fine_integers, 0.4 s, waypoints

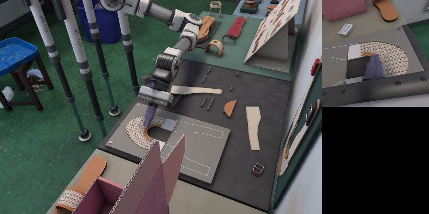R 667 -327 822, 16 -78 -60, -98 -21 0, 0. Base. Camera 1099 -760 1485, -46 55 -69, 80 60 -5
66714,-32652,82242,18631,-15091,9222,0,0,0,0

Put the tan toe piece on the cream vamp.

70927,-26791,85295,18676,-15088,9143,4974,17,7,2
